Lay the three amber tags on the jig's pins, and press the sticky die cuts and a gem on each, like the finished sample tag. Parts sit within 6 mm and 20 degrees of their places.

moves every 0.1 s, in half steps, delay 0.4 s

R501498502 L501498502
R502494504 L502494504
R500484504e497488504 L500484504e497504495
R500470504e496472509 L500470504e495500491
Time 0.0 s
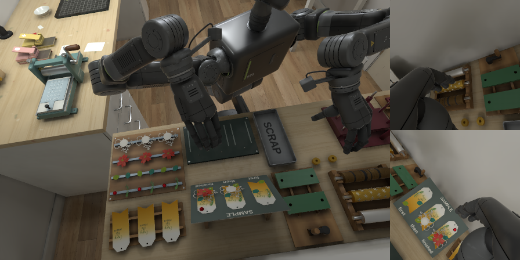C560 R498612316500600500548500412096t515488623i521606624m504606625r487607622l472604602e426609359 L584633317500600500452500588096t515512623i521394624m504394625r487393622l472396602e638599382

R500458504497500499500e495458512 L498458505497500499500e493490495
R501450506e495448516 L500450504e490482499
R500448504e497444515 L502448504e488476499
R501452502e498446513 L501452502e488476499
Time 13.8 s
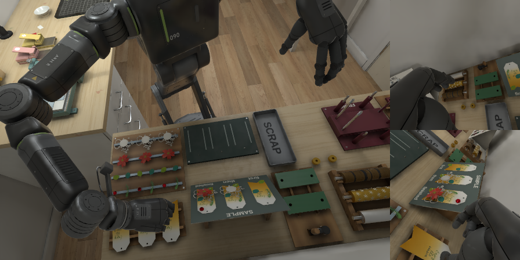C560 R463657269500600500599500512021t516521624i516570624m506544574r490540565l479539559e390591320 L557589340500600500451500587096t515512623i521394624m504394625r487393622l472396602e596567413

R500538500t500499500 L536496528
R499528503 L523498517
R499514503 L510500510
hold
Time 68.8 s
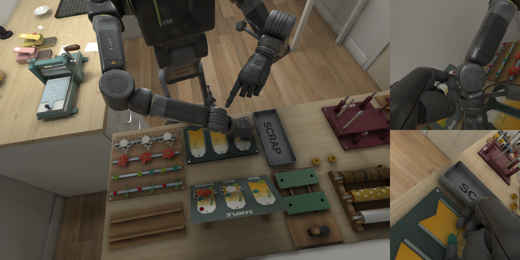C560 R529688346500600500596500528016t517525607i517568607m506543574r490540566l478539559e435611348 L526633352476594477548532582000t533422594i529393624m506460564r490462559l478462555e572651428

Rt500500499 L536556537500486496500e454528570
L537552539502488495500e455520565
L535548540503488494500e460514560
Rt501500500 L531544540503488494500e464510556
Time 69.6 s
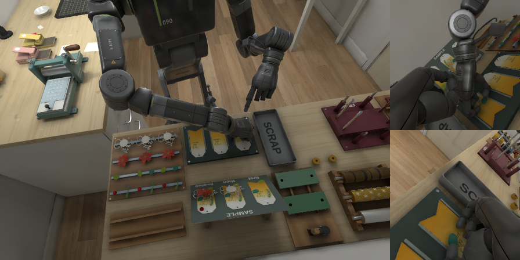C560 R529688347500600500596500528015t516526606i517568607m506543574r490540566l478539559e435611348 L542657366484594471534533588000t533422594i529394624m506460564r490462559l478462555e550667458

R498498501 L509512516e491500516
L503506510
hold
hold
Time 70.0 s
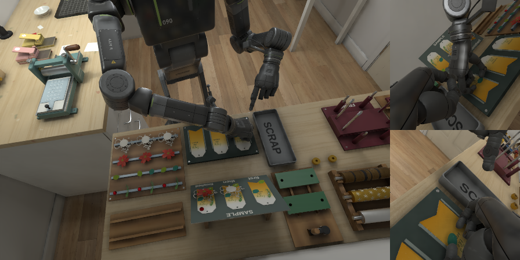C560 R529688347499600500596500528015t517525606i517568607m506543574r490540566l478539559e435611348 L548665373490596473530529591000t533422594i529394624m506460564r490462559l478462555e544668468

hold
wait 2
L497498499
hold
hold
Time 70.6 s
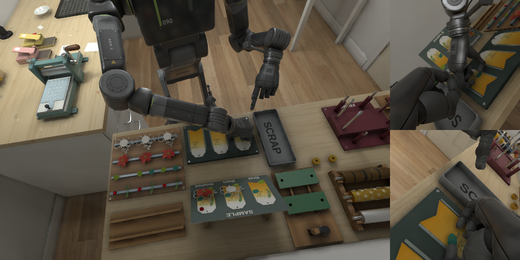C560 R529688347499600500596500528016t517525606i517568607m506543574r490540566l478539559e435611348 L549666375491596473530528591000t533422594i529394624m506460564r490462559l478462555e543668470

Rt500501500 L495500498
Rt499501500 L484516488e494500501
L474534478e502498508
L466544471e495500507
L463548470e484504500
L464546472e496500500
Rt501500500 L467544472e502500499
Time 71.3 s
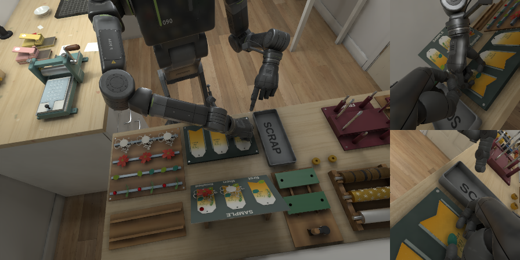C560 R529688347499600500596500528015t517525606i517568607m506543574r490540566l478539559e435611348 L548668374491596473530528591000t533422594i529394624m506460564r490462559l478462555e542668470

L474536478e495500496
L480526484500498500500e487504493
L484516488e495502496
L489510492e506498499
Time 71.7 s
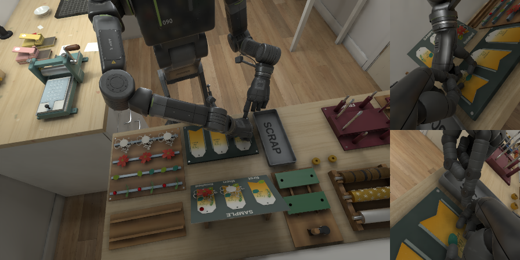C560 R529688347499600500596500528015t516526606i517568607m506543574r490540566l478539559e435611348 L541678367491596474530528591000t533422594i529394624m506460564r490462559l478462555e541668471

Rt500499500
hold
hold
Rt500499501
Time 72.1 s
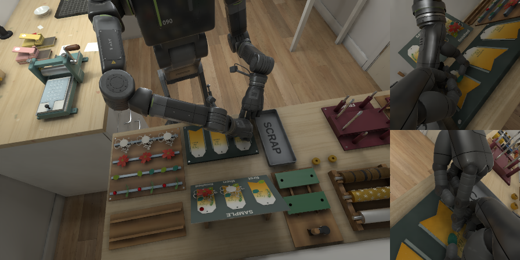C560 R529688347499600500596500528015t517526606i517568607m506543574r490540566l478539559e435612348 L537684363491596474529527592000t533422594i529394624m506460564r490462559l478462555e540669470

Rt500500501 L497498499
L496502497
L495506496
R498498501 L494508497
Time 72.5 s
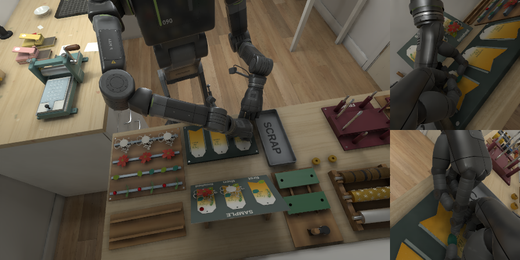C560 R529688347499600500596500528016t517525606i517568607m506543574r490540566l478539559e435611348 L536685363491596474529528592000t533422594i529394624m506460564r490462559l478462555e541668470

Rt500500499 L494508497
L497506499
L500504500
L498504501
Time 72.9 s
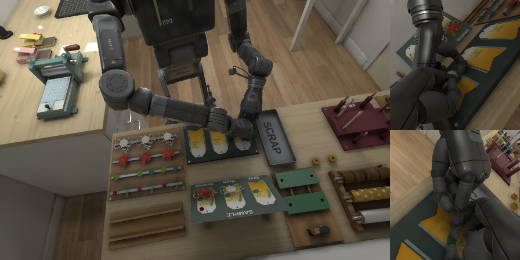C560 R529688347499600500596500528016t517525607i517568607m506543574r490540566l478539559e435611348 L536686362491596474529528592000t533422594i529394624m506460564r490462559l478462555e541668469

Rt499501500 L498504501
L498504501
Rt500501500 L498504501i500497498
Li500496497
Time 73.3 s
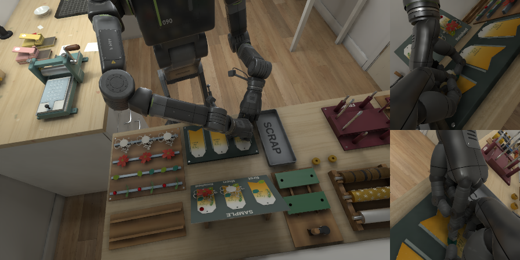C560 R529688347500600500596500528016t517525606i517568607m506543574r490540566l478539559e435611348 L535687362491596474529528592000t533422594i529394624m506460564r490462559l478462555e540668469

L498502501i500496497
Li501496496
hold
Li501497496
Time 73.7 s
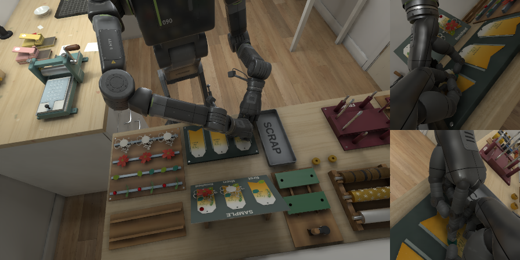C560 R529688347500600500596500528016t517525607i517568607m506543574r490540566l478539559e435611348 L535688362491596473529528591000t533422594i528393624m506460564r490462559l478462555e540668470

L498500501i500498497
L498500501i500501501
L498500501
L498500501
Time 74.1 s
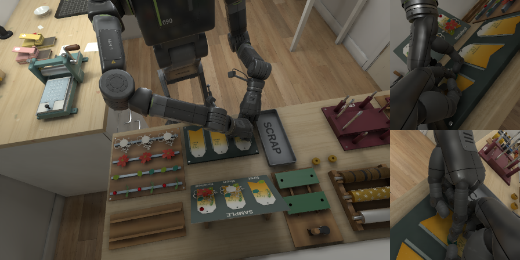C560 R529688347500600500596500528015t517525607i517568607m506543574r490540566l478539559e435611348 L535689362491596474529528592000t533422594i529389620m506460564r490462559l478462555e540668470

hold
Li500502501
Rt501500499
hold
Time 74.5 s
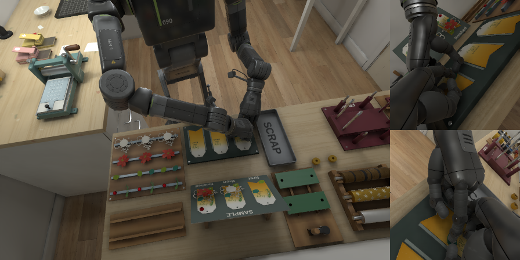C560 R529688347500600500596500528015t517525607i517568607m506543574r490540566l478539559e435611348 L535689362491596474529528592000t533422594i529389620m506460564r490462559l478462555e540668470

Li500502502
L500500500
L500502500i499503501
L497504499i499503501
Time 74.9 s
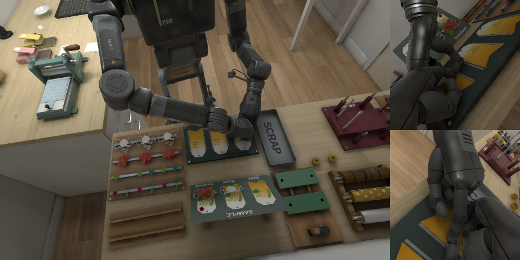C560 R529688347500600500596500528015t517525606i517568607m506543574r490540566l478539559e435611348 L535689362491596474529528592000t533422594i529389621m506460564r490462559l478462555e540668470

L497506499
Li499502501
Rt500501500
hold
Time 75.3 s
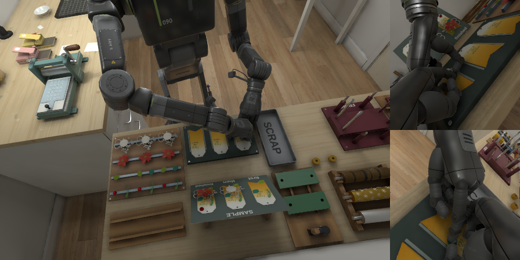C560 R529688347500600500596500528016t517525606i517568607m506543574r490540566l478539559e435611348 L535689362491596473529528591000t533422594i529389621m506460564r490462559l478462555e540668470

hold
hold
L500506500
Li500502500
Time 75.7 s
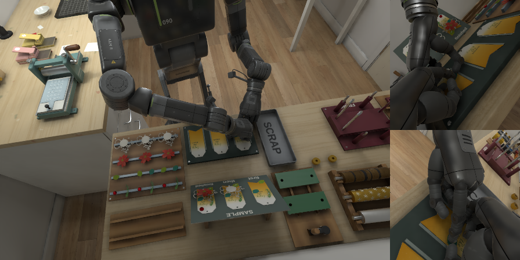C560 R529688347500600500596500528016t517525606i517568607m506543574r490540566l478539559e435612348 L535689362491596473529529591000t533422594i529389621m506460564r490462559l478462555e540668470

Rt500501499 L498506501
Li500504501
Li499505502
hold
Li499506502
hold
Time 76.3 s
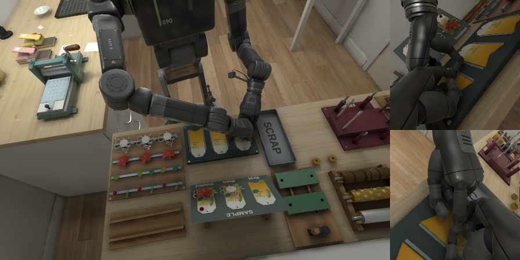C560 R529688347500600500596500528016t517525607i517568607m506543574r490540566l478539559e435611348 L535690362491596473529529591000t533422594i529388620m506460564r490462559l478462555e540668471

R497498499
R495498498 Li499506502
R495498498
R493498499 Li499507503
R493498499
R492498498t500499500
R492498498
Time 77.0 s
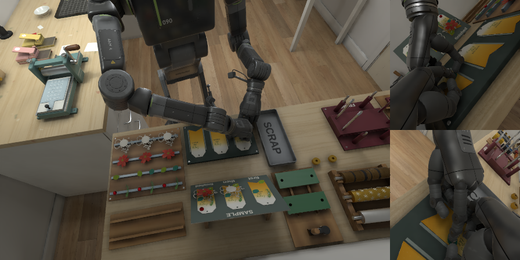C560 R528688347500600500596500528015t517526606i517568607m506543574r490540566l478539559e435612348 L535690362491596472529529591000t533422594i529389620m506460564r490462559l478462555e540668471

R494498497t500499501
hold
hold
hold
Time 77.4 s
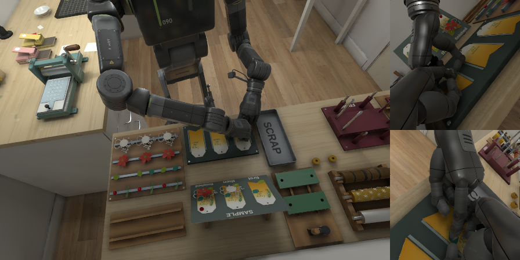C560 R527688346500600500596500528015t517526606i517568607m506543574r490540566l478539559e434611347 L535689362491596472529529591000t533422594i529390621m506460564r490462559l478462555e540668471

Li499507503
hold
R500500500
Li500506502
Li500507502
hold
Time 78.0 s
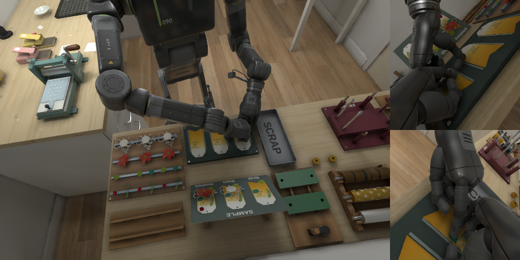C560 R527688346500600500596500528016t517525607i517568607m506543574r490540566l478539559e433611347 L535689362491596472529529591000t533422594i529390621m506460564r490462559l478462555e540668471

Li499506502
Li499507502
L499502503
L501496502
L505488504
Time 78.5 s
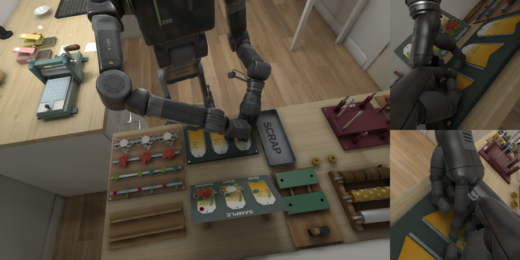C560 R527688346500600500596500528016t517525607i517568607m506543574r490540566l478539559e433611347 L535689362491596472529529591000t533422594i529390621m506460564r490462559l478462555e540668471

L510478510
L525462525i500502500
L536442537i500496499
L534420529i501494498
L525404514e540494474
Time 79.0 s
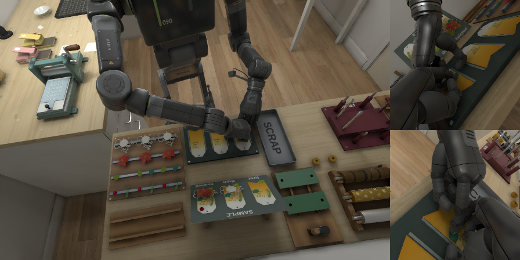C560 R527688346500600500596500528016t517525607i517568607m506543574r490540566l478539559e433612347 L536688362491596473529528591000t533422594i528395623m506460564r490462559l478462555e541668470

L532402505e547492461
L545408508i500499500e559486462
L565420511e566478471
L580434514e566472483
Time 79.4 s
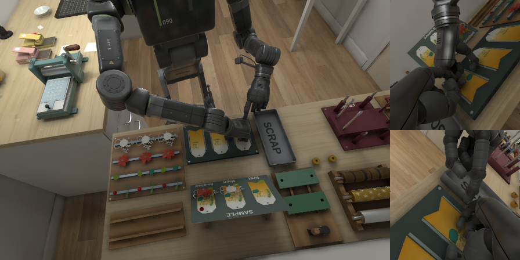C560 R527688346499600500596500528016t517525607i517568607m506543574r490540566l478539559e433611347 L543674368491596474529528592000t533422594i529392622m506460564r490462559l478462555e547666473

L593448516e561470495
L596460519e555470500
L596472519e546472505
L597480516e539474504
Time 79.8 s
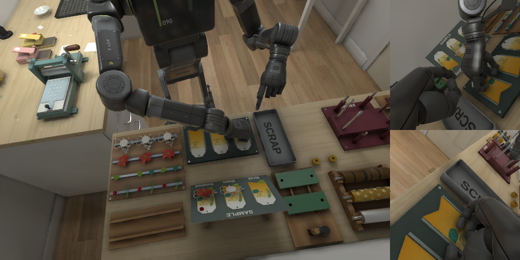C560 R527688346500600500596500528015t517525607i517568607m506543574r490540566l478539559e433612347 L554656370491596474529528592000t533422594i529390621m506460564r490462559l478462555e559663466

L585488514
L571492514
L556496511
L541498508
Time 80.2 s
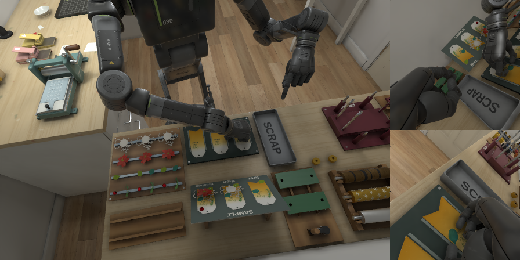C560 R527688346499600500596500528015t517525607i517568607m506543574r490540566l478539559e433612347 L575649374491596474529528592000t533422594i529390622m506460564r490462559l478462555e571657465

L521498505
hold
hold
hold
